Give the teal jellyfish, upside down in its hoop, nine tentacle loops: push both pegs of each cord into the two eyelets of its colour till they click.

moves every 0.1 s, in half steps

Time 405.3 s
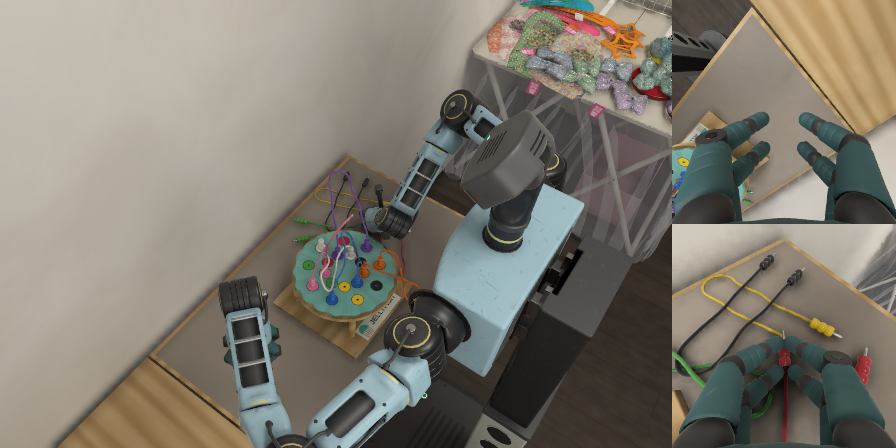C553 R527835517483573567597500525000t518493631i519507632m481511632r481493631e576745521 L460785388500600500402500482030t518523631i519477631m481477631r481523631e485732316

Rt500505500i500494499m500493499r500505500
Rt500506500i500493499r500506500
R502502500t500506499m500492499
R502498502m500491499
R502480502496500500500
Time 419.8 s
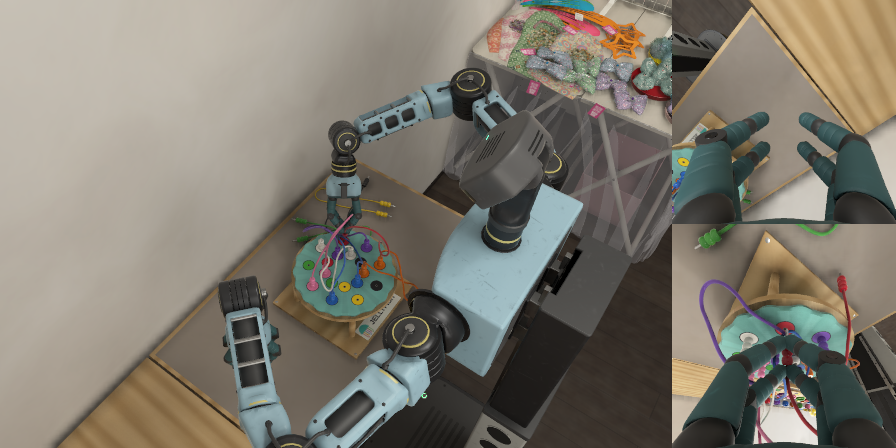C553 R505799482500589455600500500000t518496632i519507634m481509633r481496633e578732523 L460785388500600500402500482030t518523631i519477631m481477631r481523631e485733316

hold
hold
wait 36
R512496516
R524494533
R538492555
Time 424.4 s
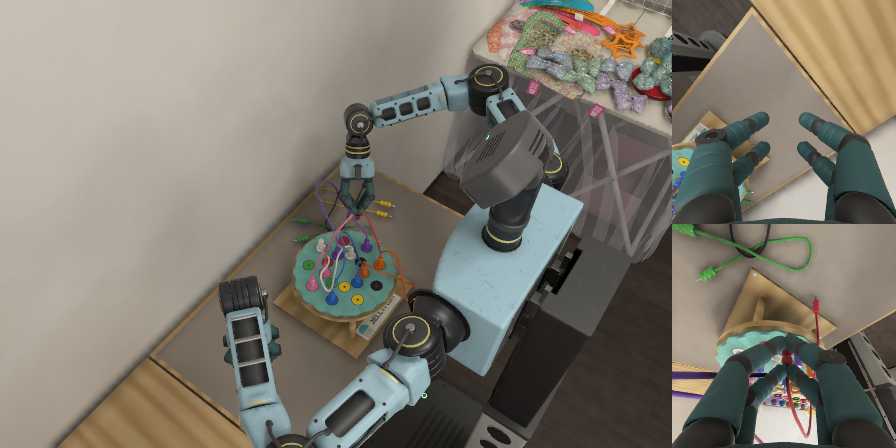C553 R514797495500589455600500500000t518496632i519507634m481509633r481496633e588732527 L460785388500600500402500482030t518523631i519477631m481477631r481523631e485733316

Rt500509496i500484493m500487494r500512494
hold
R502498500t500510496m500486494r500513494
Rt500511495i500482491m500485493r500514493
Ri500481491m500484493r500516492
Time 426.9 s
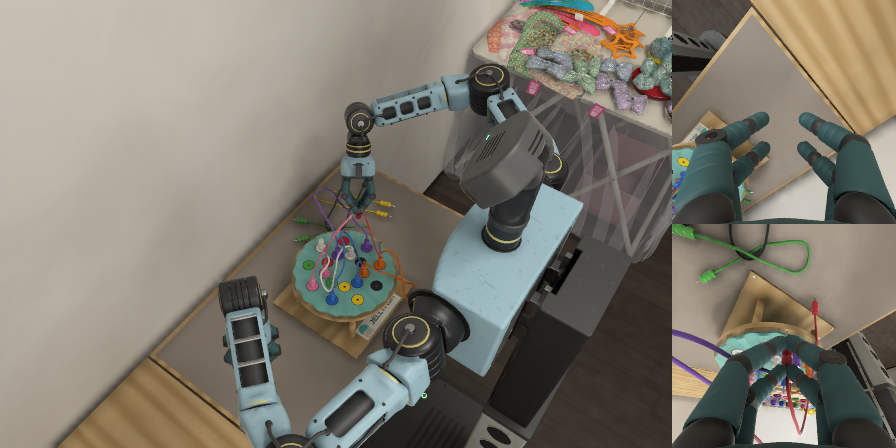C553 R514797495500589455600500500000t518497632i519507634m481509633r481496633e589732527 L460785388500600500402500482030t518523631i519477631m481477631r481523631e485733316

Rt500512494i500479489m500482491r500517491
Rt500513494i500478489m500481491r500519490
Rt500514493i500477488m500480490r500520489
Ri500475487m500479489r500521488
Rt500512494i500479489m500482491r500518491
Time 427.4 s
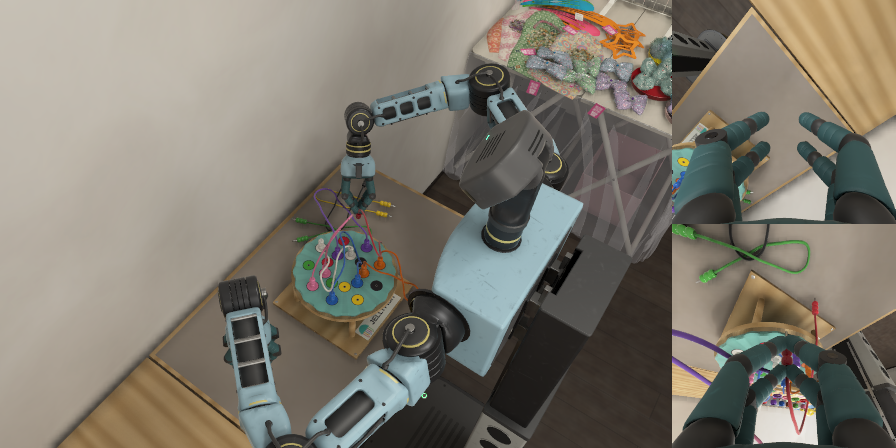C553 R514797495500589455600500500000t518497632i519507634m481509633r481496633e589732527 L460785388500600500402500482030t518523631i519477631m481477631r481523631e485733316

Rt500509496i500484493m500487494r500512494
hold
Ri500483492m500486494r500514493
Rt500511495i500481491m500484493r500515492
Ri500480490m500483492r500517491
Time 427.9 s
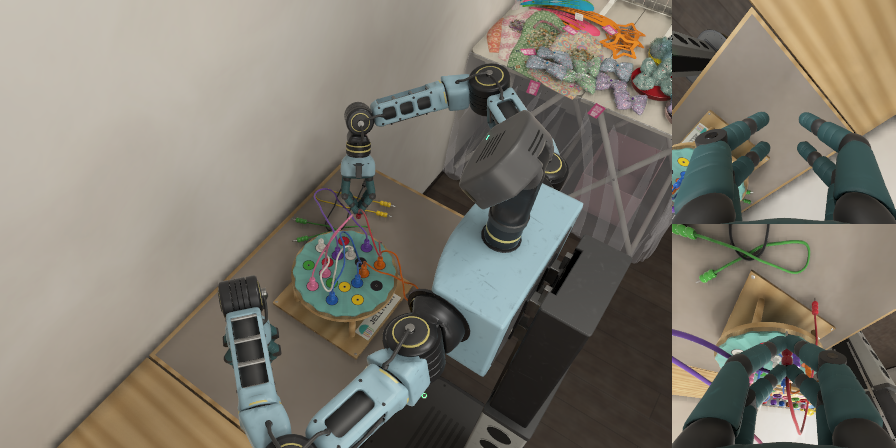C553 R514797495500589455600500500000t518497632i519507634m481509633r481496633e589732527 L460785388500600500402500482030t518523631i519477631m481477631r481523631e485733316

Rt500512494i500479489m500482491r500518491
Rt500513493i500477488m500481490r500519490
Rt500514493i500476488m500479490r500520489
Ri500475487m500478489r500521488
Rt500514493
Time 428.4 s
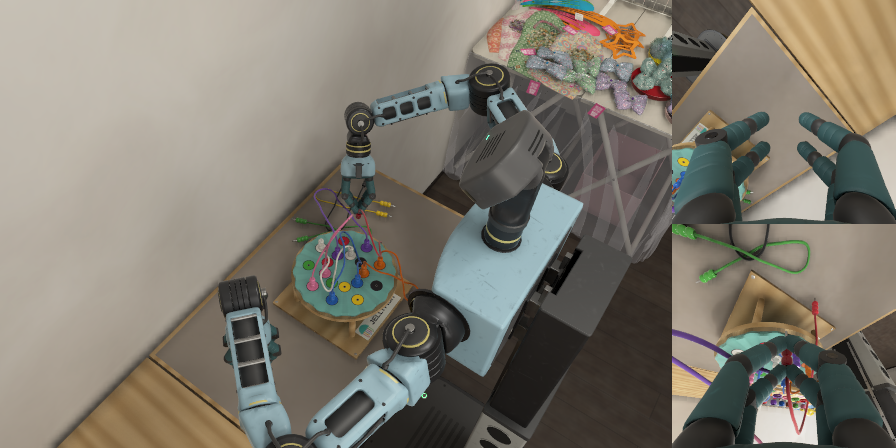C553 R514797495500589455600500500000t518497632i519507634m481508633r481496633e589732527 L460785388500600500402500482030t518523631i519477631m481477631r481523631e485733316

Rt500510495i500482491m500485493r500515492
Rt500508496i500484492m500487494r500512494
hold
Rt500510496i500483492m500486494r500514493
Rt500511495i500481491m500484493r500515492
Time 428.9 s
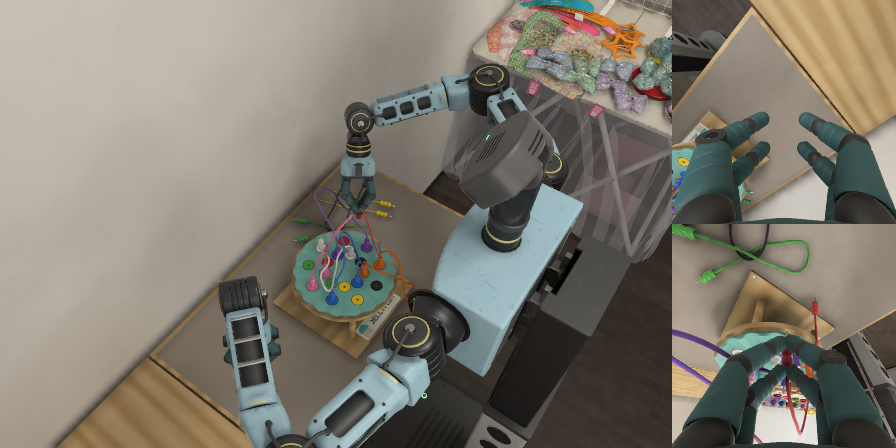C553 R514797495500589455600500500000t518497632i519507634m481509633r481496633e589732527 L460785388500600500402500482030t518523631i519477631m481477631r481523631e485733316

Ri500480490m500483492r500517491
Rt500512494i500479489m500482491r500518491
Rt500513493i500478488m500481490r500519489
Rt500514493i500476488m500479490r500520489
Rt500515493i500475487m500478489r500521488
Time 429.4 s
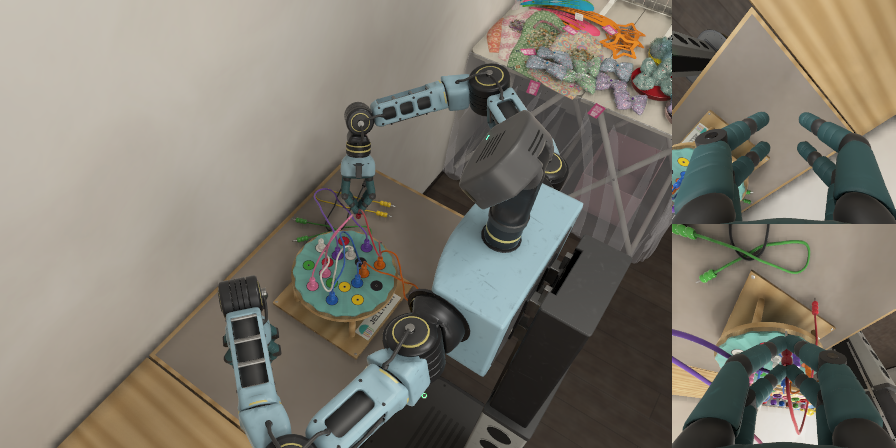C553 R514797495500589455600500500000t518497632i519507634m481508633r481496633e589732527 L460785388500600500402500482030t518523631i519477631m481477631r481523631e485733316

Rt500511495i500480490m500483492r500517492
Rt500508496i500484492m500487494r500513494
hold
Rt500509496i500482492m500486494r500514493
Rt500511495i500481491m500484493r500515492
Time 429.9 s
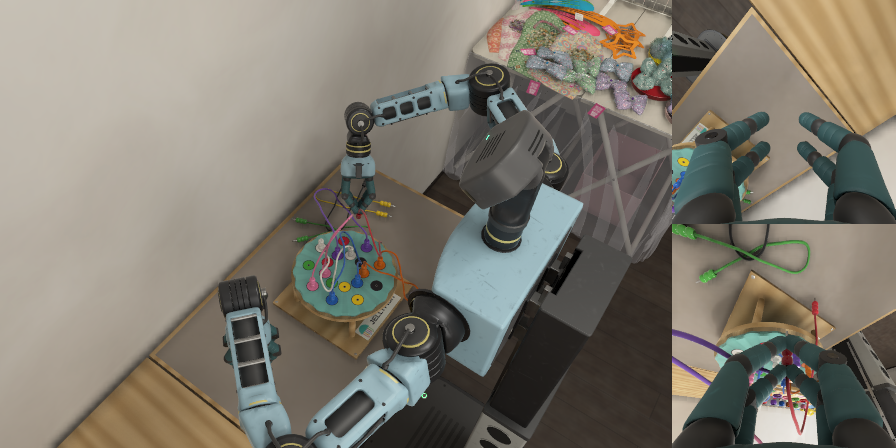C553 R514797495500589455600500500000t518497632i519507634m481509633r481496633e589732527 L460785388500600500402500482030t518523631i519477631m481477631r481523631e485733316

Ri500480490m500483492r500517491
Rt500512494i500479489m500482491r500518491
Rt500513493i500477488m500481490r500519489
Rt500514493i500476488m500479490r500520489
Ri500475487m500478489r500521488
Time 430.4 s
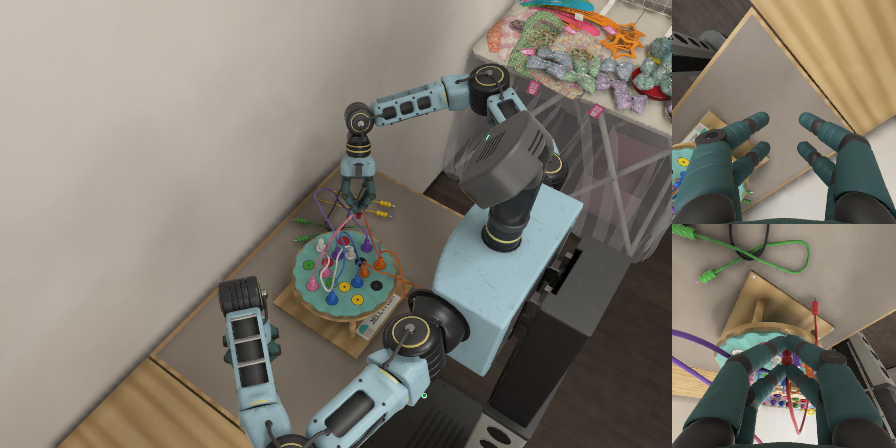C553 R514797495500589455600500500000t518497632i519507634m481509633r481496633e589732527 L460785388500600500402500482030t518523631i519477631m481477631r481523631e485733316

Rt500512494i500479489m500482491r500517491
Rt500508496i500484492m500487494r500512494
hold
Rt500509496i500483492m500486494r500514493
Rt500510495i500481491m500485493r500515492
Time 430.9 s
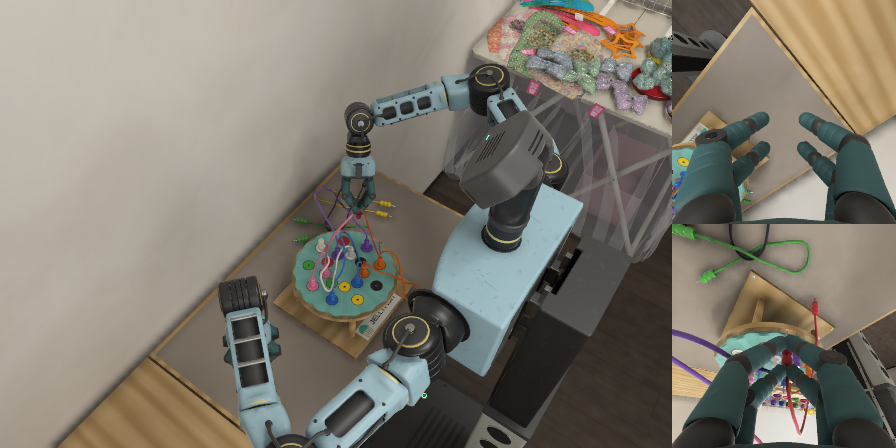C553 R514797495500589455600500500000t518497632i519507634m481509633r481496633e589732527 L460785388500600500402500482030t518523631i519477631m481477631r481523631e485733316

Rt500511494i500480490m500483492r500516491
Rt500512494i500479489m500482491r500518491
Rt500513494i500478489m500481491r500519490
Rt500513494i500476488m500480490r500520489
Rt500514493i500475487m500478489r500521488
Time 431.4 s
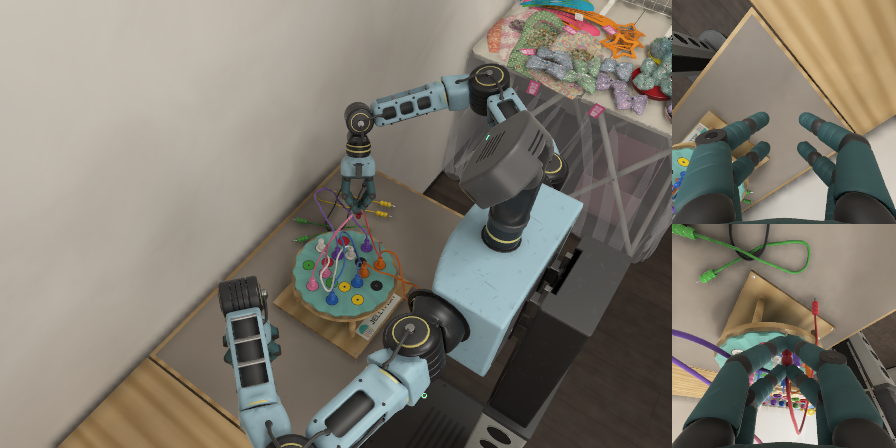C553 R514797495500589455600500500000t518497632i519507634m481509633r481496633e589732527 L460785388500600500402500482030t518523631i519477631m481477631r481523631e485733316

Rt500515492i500474486m500477488r500522487
Rt501511495i500480490m500484492r500516492
Rt501509496i500484492m500487494r500513494
hold
Ri500482492m500486494r500514493
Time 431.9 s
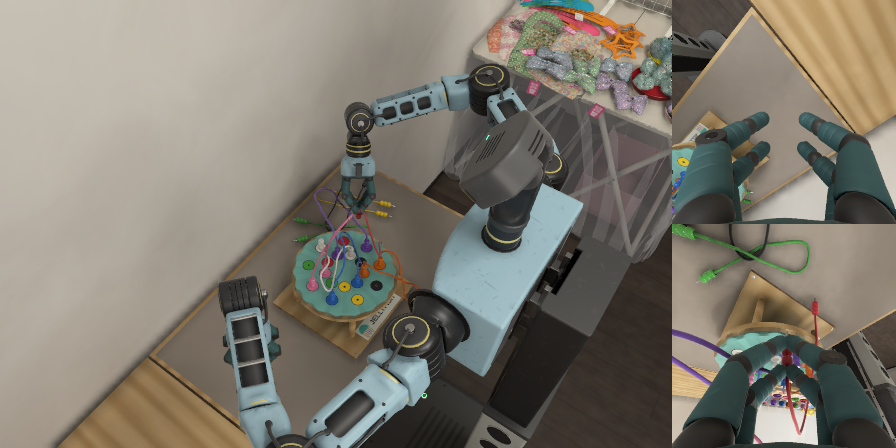C553 R514797495500589455600500500000t519497632i519507634m481509633r481496633e589732527 L460785388500600500402500482030t518523631i519477631m481477631r481523631e485733316

Rt500511495i500481491m500484493r500515492
Ri500480490m500483492r500517492
Rt500512494i500478489m500482491r500518491
Rt500513493i500477488m500480490r500519489
Rt500514493i500476487m500479489r500520489
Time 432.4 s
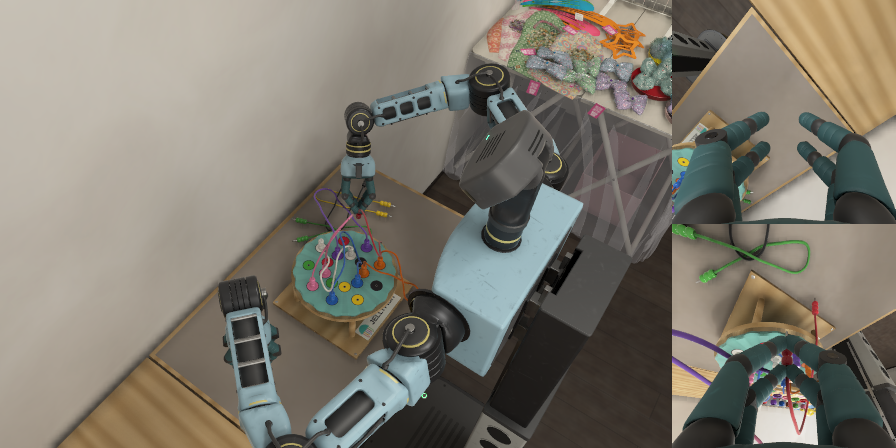C553 R514797495500589455600500500000t519497632i519507634m481509633r481496633e589732527 L460785388500600500402500482030t518523631i519477631m481477631r481523631e485733316

Ri500475487m500478489r500521488
Rt500515492i500474486m500478488r500522487
Ri500473485m500476487r500523486
Rt500516491i500472483m500475486r500524485
Rt500517491i500471483m500474486r500525485
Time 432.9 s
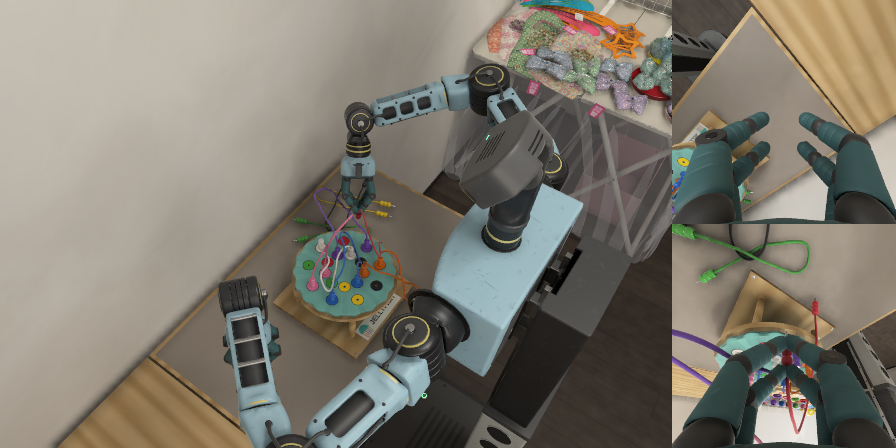C553 R514797495500589455600500500000t518497632i519507634m481509633r481496633e589732527 L460785388500600500402500482030t518523631i519477631m481477631r481523631e485733316

Rt500517490i500470481m500473484r500526483
Rt500518490i500469481m500472484r500527483
Rt500519489i500468479m500471482r500528481
Rt500520489i500467479m500470482r500529481
Rt500520488i500466477m500469480r500530479
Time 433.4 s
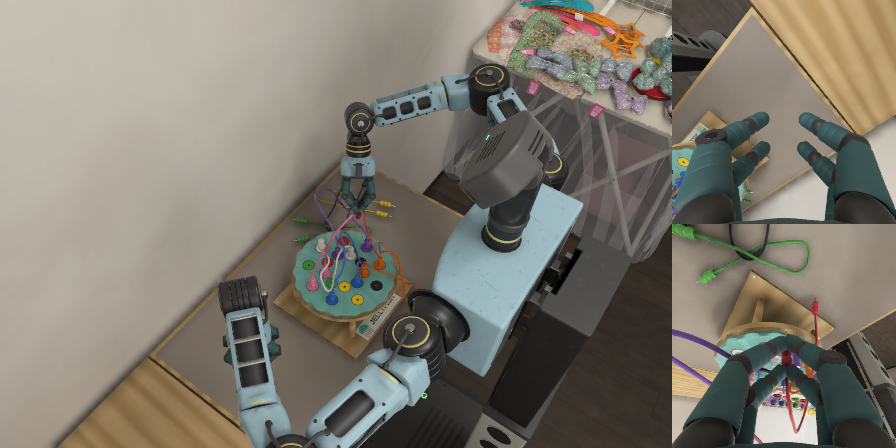C553 R514797495500589455600500500000t518498632i519507634m481508633r481496632e589732527 L460785388500600500402500482030t518523631i519477631m481477631r481523631e485733316

Rt500521487i500465476m500468479r500531478
R500500496i500464475m500467478r500532477
R486504484498500500500t500522486i500463474m500466477r500533476
R472508468496500500500i500462474
R460510449494500499500
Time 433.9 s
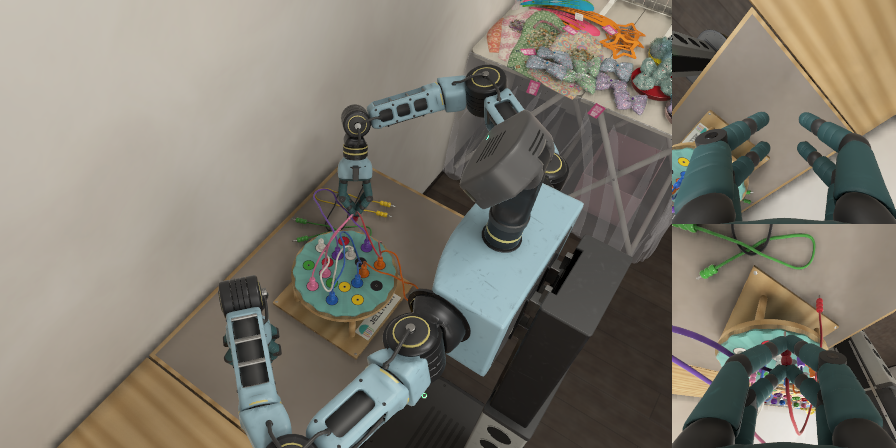C553 R511798493501589454600500501000t518498631i519507634m481508632r481497632e587732526 L460785388500600500402500482030t518523631i519477631m481477631r481523631e485733316

R456510434492500501500
R464508433492500501500
R473506442494500501500t500521488i500464476m500468479r500531478e462502485
R487502462t500517490i500469481m500473484r500527483e475500491 Le496498503
Rt500518490i500468480m500471483r500528482
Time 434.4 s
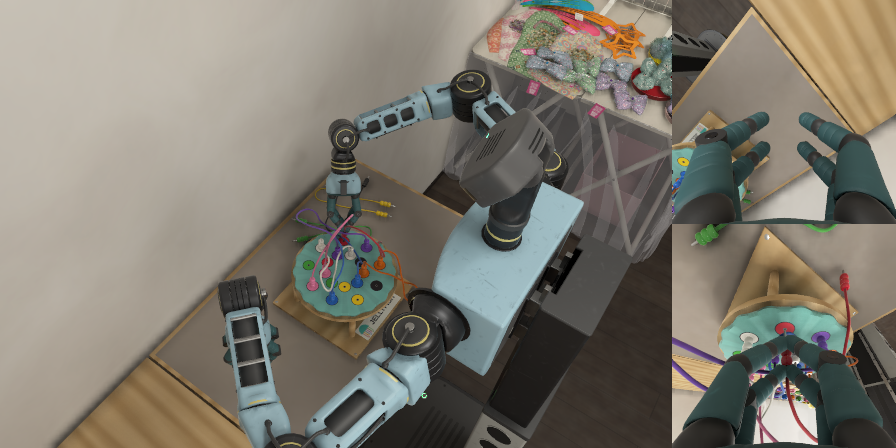C553 R505799482501587450600500501000t518498631i519507634m481508632r481497632e578734523 L460785388500600500402500482030t518523631i519477631m481477631r481523631e485732316

Rt500519489i500467479m500470482r500529481
Ri500466478m500469481r500530480
Rt500520488i500465477m500468480r500531479
Rt500521487i500464475m500467478r500532477
Rt500522486i500463474m500466477r500533476
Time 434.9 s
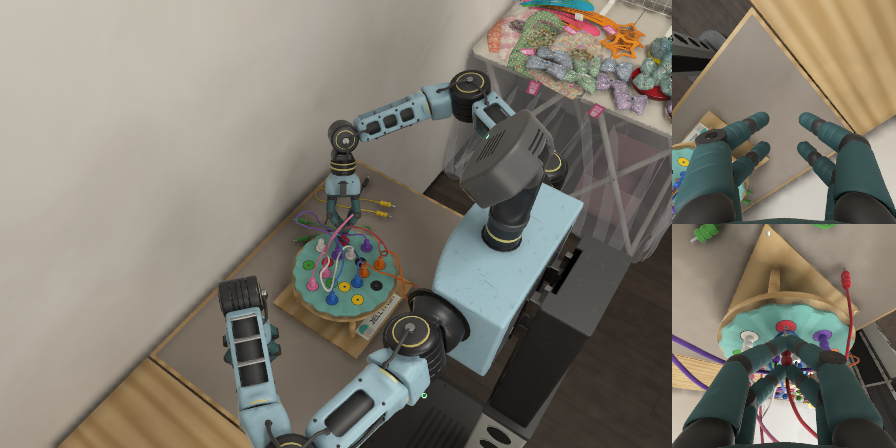C553 R505799482501587450600500501000t518498631i519507634m481508632r481497632e578734523 L460785388500600500402500482030t518523631i519477631m481477631r481523631e485732316

Ri500462474
hold
hold
hold
hold
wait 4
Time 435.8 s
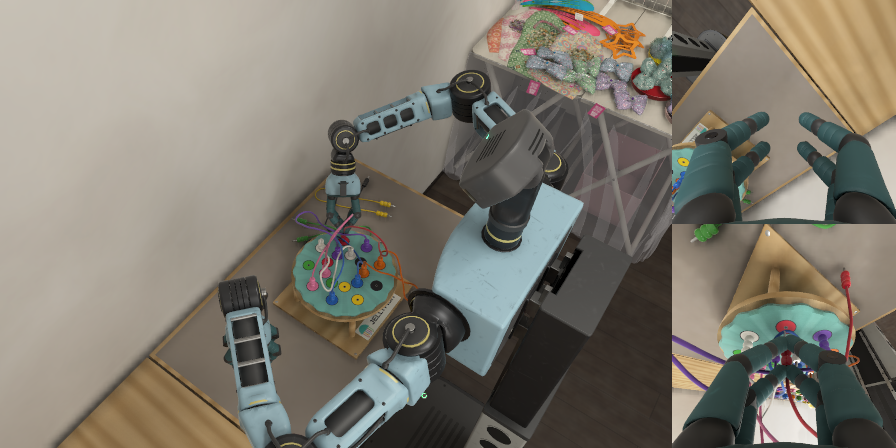C553 R505799482501587450600500501000t518498631i519507634m481508632r481497632e578734523 L460785388500600500402500482030t518523631i519477631m481477631r481523631e485732316

hold
hold
hold
hold
hold
hold
hold
hold
hold
hold
hold
hold
hold
hold
hold
Rr500533476
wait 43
R504508499
R505516495
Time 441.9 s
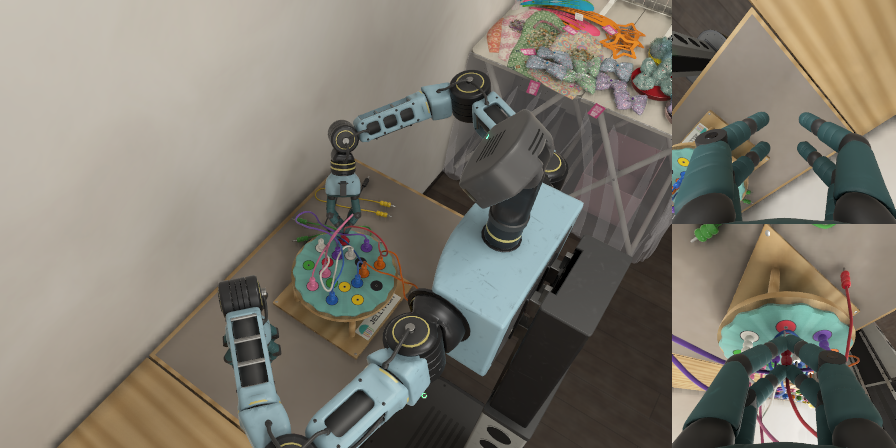C553 R505799482501587450600500501000t518498631i519507634m481508632r481497632e578734523 L460785388500600500402500482030t518523631i519477631m481477631r481523631e485732316

R506516487
R505510476
R504502470
R504500468
R502496482
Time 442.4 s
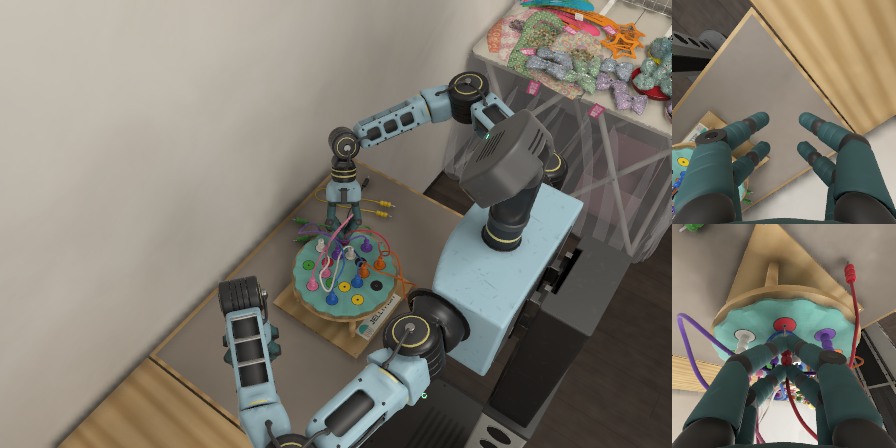C553 R505802478501587450600500501000t518498631i519507634m481508632r481497632e577735523 L460785388500600500402500482030t518523631i519477631m481477631r481523631e486732316

R502494500
R502492516
R501492522
R502494518
hold
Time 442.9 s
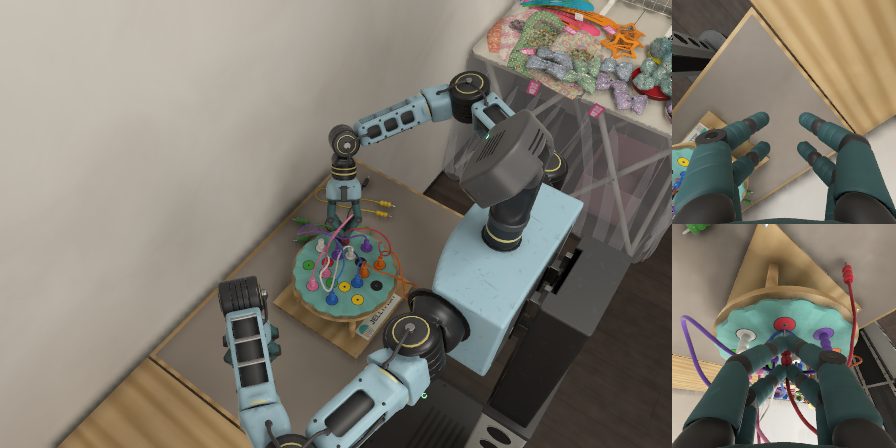C553 R505801479501587450600500501000t518498631i519507634m481508632r481497632e578734523 L460785388500600500402500482030t518523631i519477631m481477631r481523631e485732316

Rt501519489i500466478m500470481r500529480
Rt501515492i500472484m500475487r500524486
Rt500511495i500478489m500481491r500518491
Rt500507497i500484492m500488494r500512494
Rm500487494
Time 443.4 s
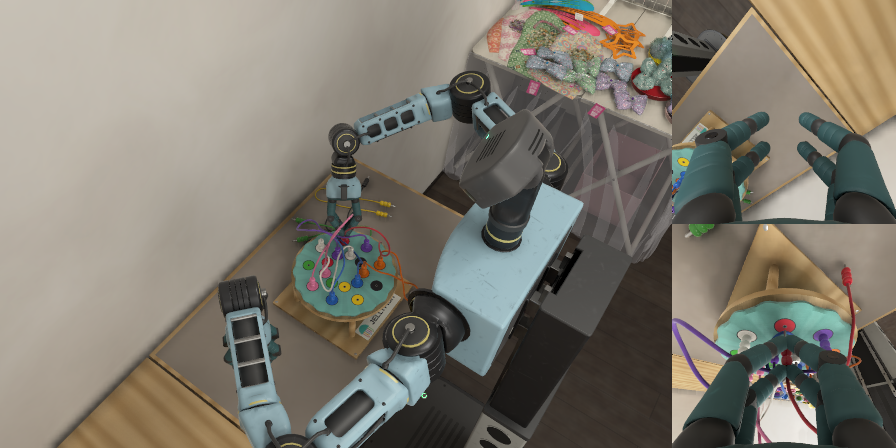C553 R505800480500587450600500501000t518498632i519508634m481509633r481497633e578734523 L460785388500600500402500482030t518523631i519477631m481477631r481523631e486732316

Rt500508496i500483492
Rt500509496i500482492m500485494r500514493
Rt500510495i500480490m500484492r500515492
Rt500511495i500479490m500483492r500516492
Rt500512494i500478489m500481491r500518490
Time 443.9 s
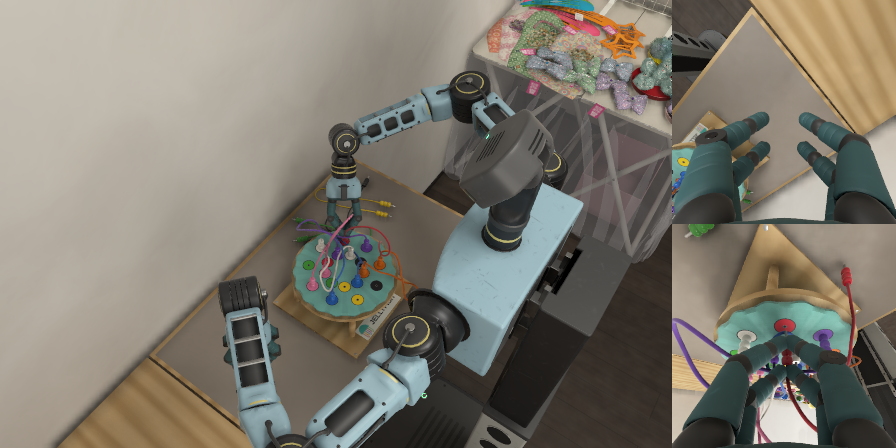C553 R505800480501587450600500501000t518497632i519508634m481509633r481496633e578734523 L460785388500600500402500482030t518523631i519477631m481477631r481523631e486732316

Rt500513494i500477488m500480490r500519490
Rt500513493i500475487m500479489r500520489
Rt500514493i500474486m500478489r500521488
Rt500515492i500473485m500477488r500522487
Ri500472484m500475487r500524486
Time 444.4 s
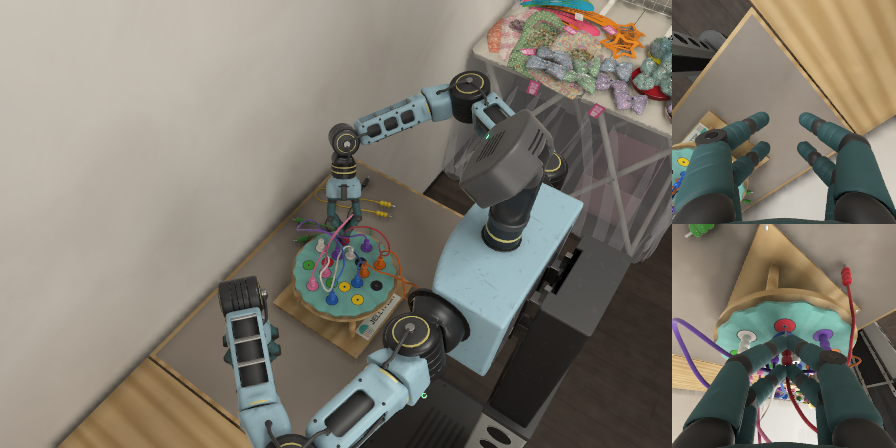C553 R505800480501587450600500501000t518498632i519508634m481509633r481497633e578734523 L460785388500600500402500482030t518523631i519477631m481477631r481523631e486732316

Rt500516491i500471483m500474486r500525485
Rt500517491i500469482m500473485r500526484
Rt500518490i500468481m500472484r500527483
Ri500467480m500471483r500528482
Rt500519489i500466479m500470482r500529481
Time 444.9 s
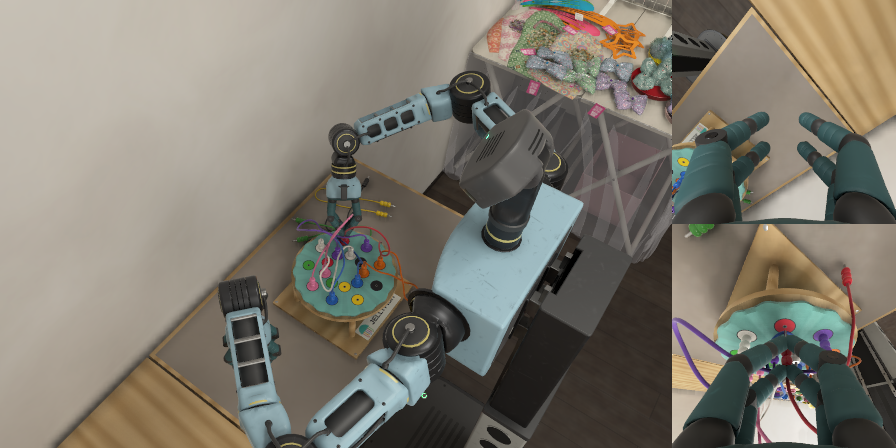C553 R505800480501587450600500501000t518498631i519508634m481508633r481497633e578734523 L460785388500600500402500482030t518523631i519477631m481477631r481523631e486732316

Rt500520488i500465477m500469480r500530479
Ri500464476m500468479r500531478
Rt500521487i500463475m500467478r500532477
Rt500522486i500462474m500466477r500533476
hold
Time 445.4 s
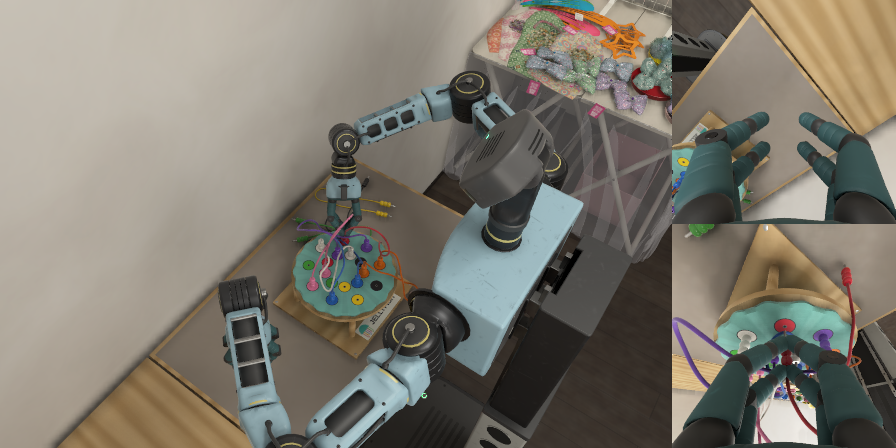C553 R505800480501587450600500501000t518498631i519508634m481508632r481497632e578734523 L460785388500600500402500482030t518523631i519477631m481477631r481523631e486732316

hold
hold
hold
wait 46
R502498502
R503500504
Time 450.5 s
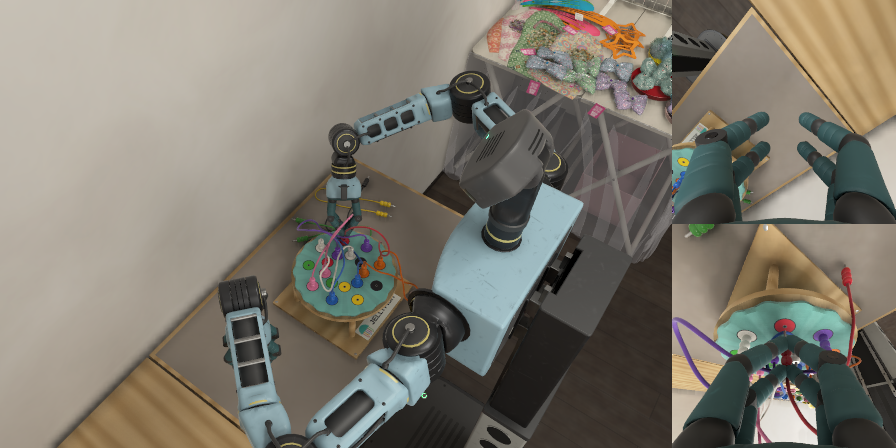C553 R505800480501587450600500501000t518499631i519508634m481508632r481497632e578734523 L460785388500600500402500482030t518523631i519477631m481477631r481523631e486732316

R503502504
R504504500
R502508498
R502510496
R502510498
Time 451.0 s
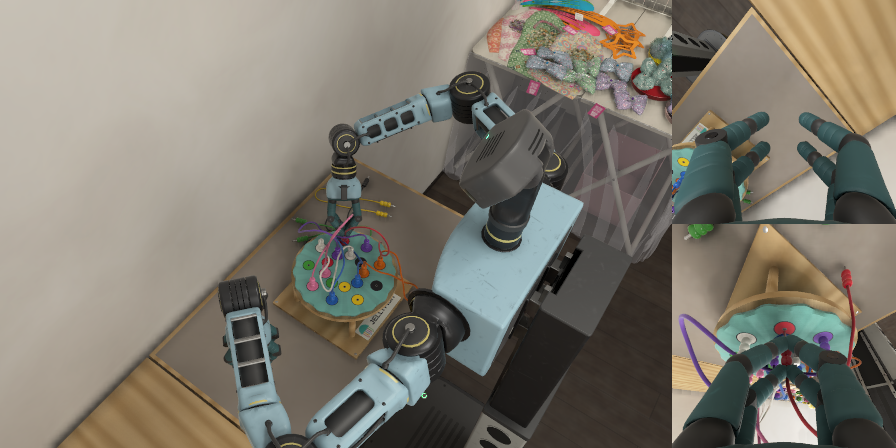C553 R505801480501587450600500501000t518499631i519508634m481508632r481497632e578735523 L460785388500600500402500482030t518523631i519477631m481477631r481523631e486732316

R502508500
R502506502
hold
hold
hold
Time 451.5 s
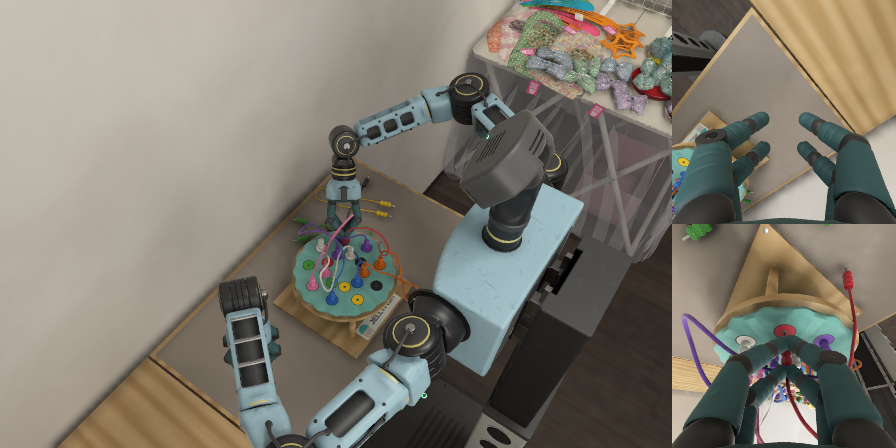C553 R505802480501587450600500501000t518499631i519508634m481508632r481497632e578735523 L460785388500600500402500482030t518523631i519477631m481477631r481523631e485732316

hold
hold
hold
hold
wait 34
R501500508506500501500
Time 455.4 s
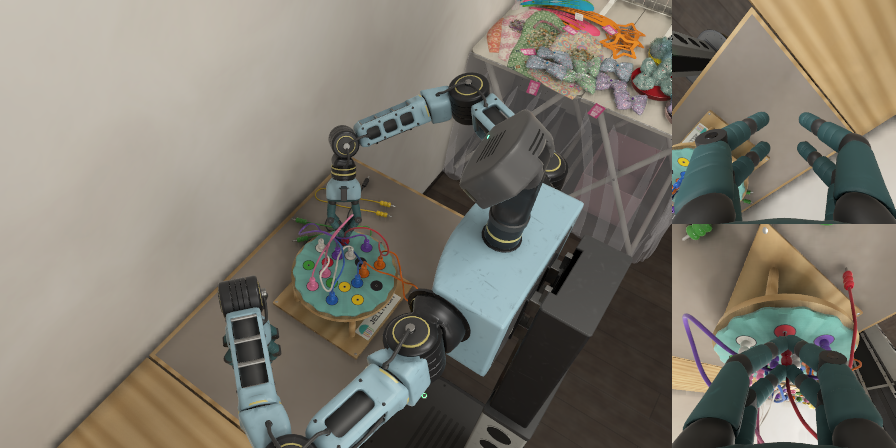C553 R505802480501587450600500501000t518499631i519508634m481508632r481497632e578735523 L460785388500600500402500482030t518523631i519477631m481477631r481523631e485732316

R502500516512500501500
R501498524518500500500
R501500526522500501500
R500508520522500501500t500520488i500464476m500468479r500531478
R501518512522500501500t500516491i500469482m500473485r500526484
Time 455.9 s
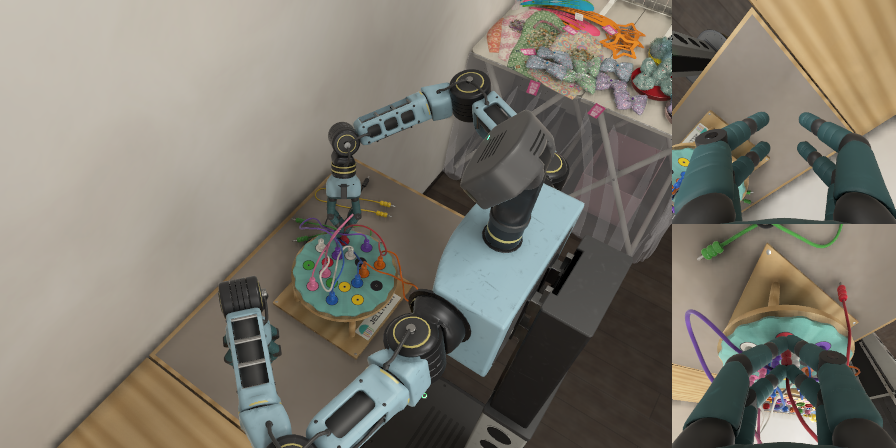C553 R505802484500591459600500501000t518499631i519508634m481508632r481497632e577733523 L460785388500600500402500482030t518523631i519477631m481477631r481523631e485732316

R501528506516500500500t500512493i500475486m500479489r500520488
R501536504t500508496i500481491m500485493r500514493
R504538502t500507497i500483492m500488494r500512494
Rm500487495
R504518502 L500500504
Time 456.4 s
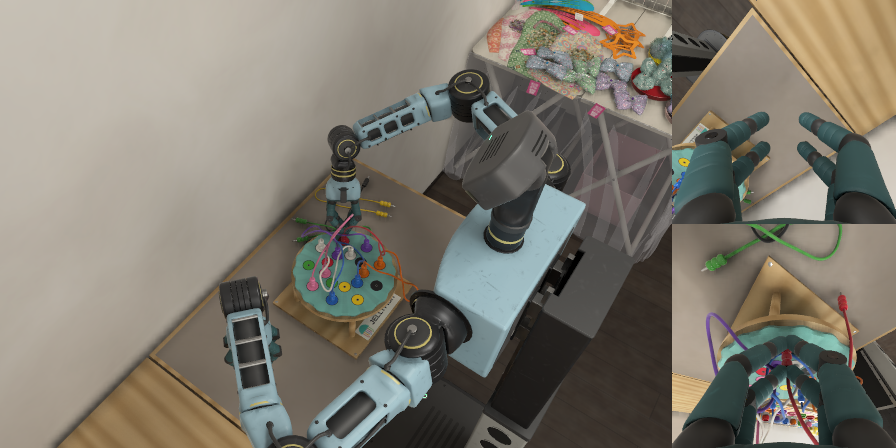C553 R505804485500593464600500501000t518497632i519508634m481509631r481497632e576733523 L460785388500600500402500482030t518523631i519477631m481477631r481523631e485732316

R504504500
R502502500
Rr500512495
Rm500487495
R504504499504500500500
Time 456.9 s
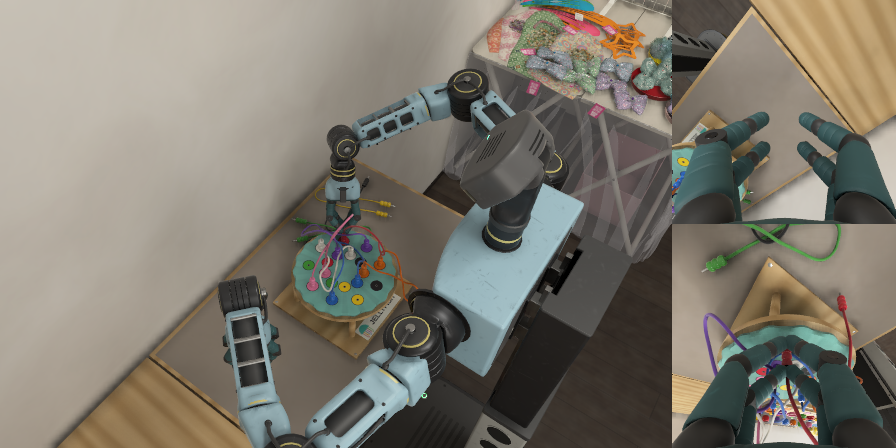C553 R505804485500593464600500501000t518497632i519508634m481509632r481496632e576732523 L460785388500600500402500482030t518523631i519477631m481477631r481523631e485733316

hold
Rt500509496i500482492m500486494r500514494
Rt500510496i500481491m500485494r500515493
Rt500511495i500479490m500483492r500516492
Rt500512495i500478489m500482492r500517491
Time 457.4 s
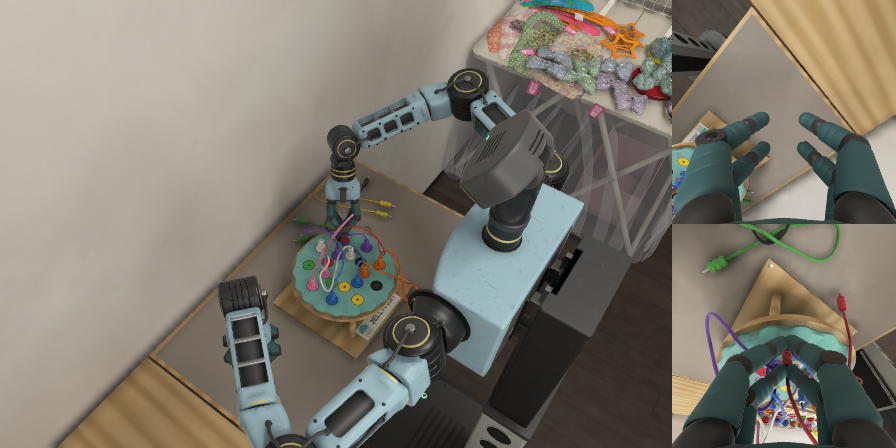C553 R505804485500594465600500501000t518497632i519508634m481509632r481497632e576732523 L460785388500600500402500482030t518523631i519477631m481477631r481523631e485732316

Rt500512494i500477488m500481491r500518490
Rt500513493i500476487m500479490r500520489
Rt500514492i500474486m500478489r500521488
Rt500511495i500478489m500482492r500517491
Rt501507497i500483493m500487495r500512495
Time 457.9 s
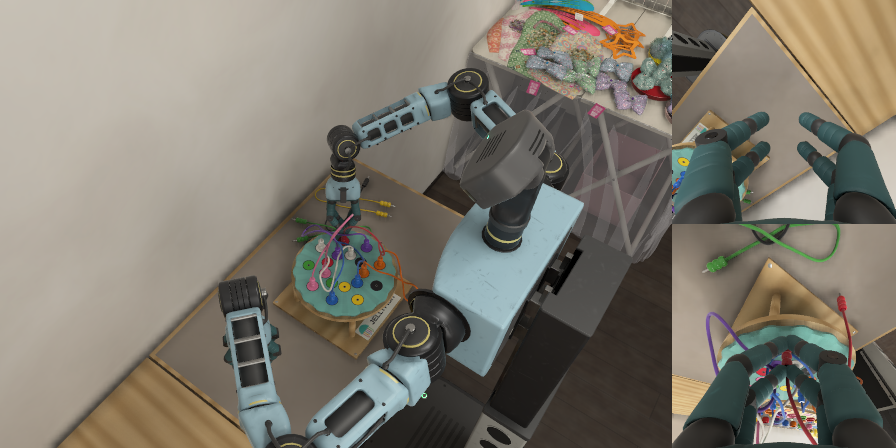C553 R505804485500594465600500501000t518498632i519508634m481509632r481497632e576732523 L460785388500600500402500482030t518523631i519477631m481477631r481523631e485732316

hold
Rt500508496i500483492r500512494
Rt500509496i500481491m500485494r500514493
Rt500510495i500480490m500484493r500515492
Rt500511494i500479489m500483492r500516491
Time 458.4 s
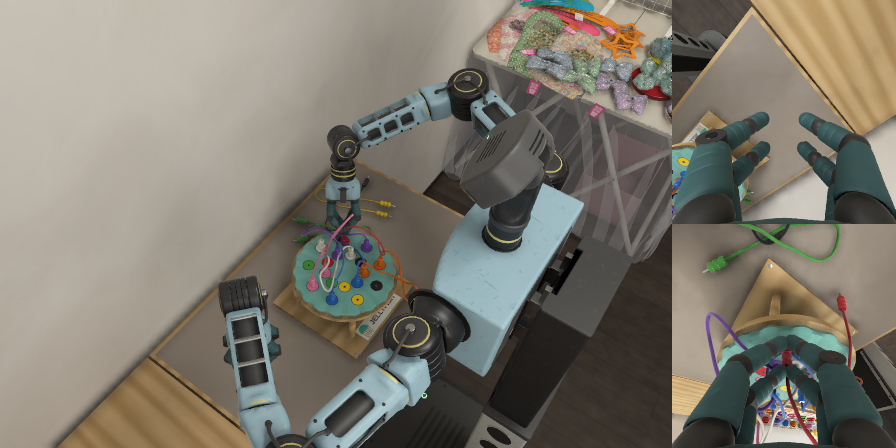C553 R505804485500594465600500501000t518498632i519508634m481509632r481496632e576732523 L460785388500600500402500482030t518523631i519477631m481477631r481523631e485732316

Ri500477488m500482491r500518490
Rt500510495i500479490m500483492r500516492
Rt500508496i500483492m500487494r500512494
hold
hold
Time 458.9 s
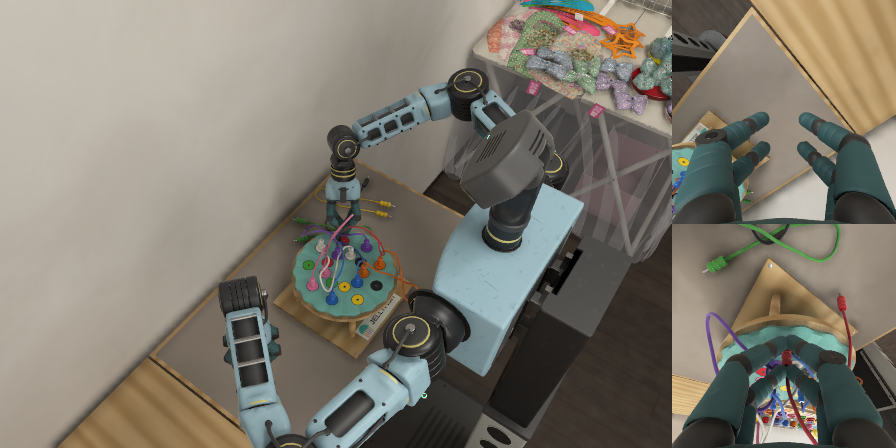C553 R505804485500594465600500501000t518497632i519508634m481509632r481496632e576732523 L460785388500600500402500482030t518523631i519477631m481477631r481523631e485732316

Rt500509496i500482491m500486494r500513493
Rt500510496i500481491m500485494r500515493
Rt500508497i500483493m500487495r500512495
Ri500483493
Ri500483492
Rt500509496i500482491m500486494r500514494
Rt500510495i500481490m500485493r500515493
Rt500511495i500479490m500483493r500516492
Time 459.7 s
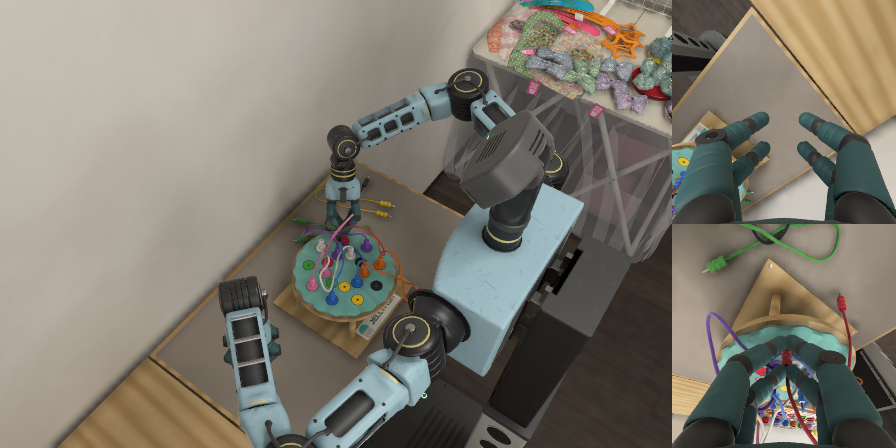C553 R505804485500594465600500501000t518497632i519508634m481509632r481496632e576732523 L460785388500600500402500482030t518523631i519477631m481477631r481523631e485732316

Rt500512494i500478489m500482492r500517491
Rt500510495i500481491m500485493r500515493
Rt500508496i500483492m500487494r500512494
hold
hold
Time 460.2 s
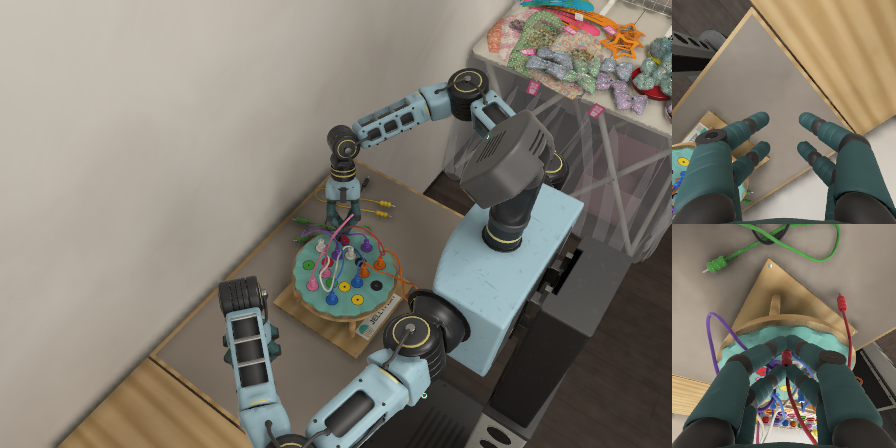C553 R505804485500594465600500501000t518497632i519508634m481509632r481496632e576732523 L460785388500600500402500482030t518523631i519477631m481477631r481523631e485732316

Rt500509496i500482491m500485494r500514493
Rt500510495i500480490m500484493r500515492
Rt500511494i500479489m500483492r500517491
Rt500508496i500483492m500487494r500512494
R504504500t500506497i500485493m500489495r500510495
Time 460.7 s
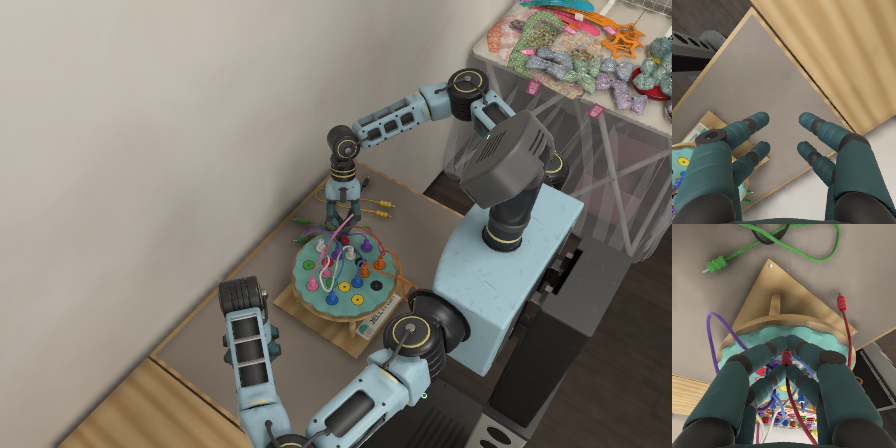C553 R505804485500594465600500501000t518497632i519508634m481509632r481496632e576732523 L460785388500600500402500482030t518523631i519477631m481477631r481523631e485732316

R504500500t500499498i500494495m500496497r500502497
R504498500t500491500i500504497m500504499r500492499
R502496500t500488499i500507497m500506499r500489499
R501492504502500500500m500507499r500489499
R503482512506500501500m500507500r500490500
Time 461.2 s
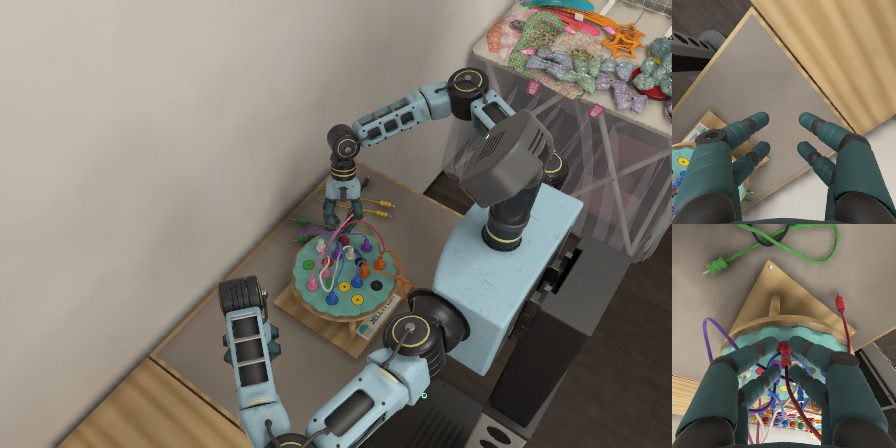C553 R505803485501594466600500501011t518486631i519513631m481514631r481487631e577732523 L460785388500600500402500482030t518523631i519477631m481477631r481523631e485732316

R503468525510500501500m500504500r500493500
R503448539514500500500m500501500r500495500e506464501
R502432553518500500500m500499500e510456501
R501418561520500500500e510448499
R502412563522500501500r500502500
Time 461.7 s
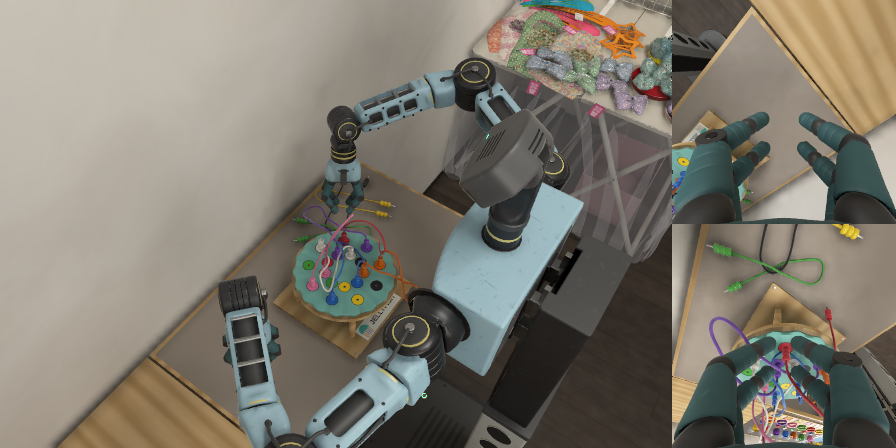C553 R505794493500597474600500501014t518485631i519515631m481516631r481482631e578725523 L460785388500600500402500482030t518523631i519477631m481477631r481523631e485732316

R503414561522500501500
R502430549518500500500r500503500
R502454532512500499500
hold
hold
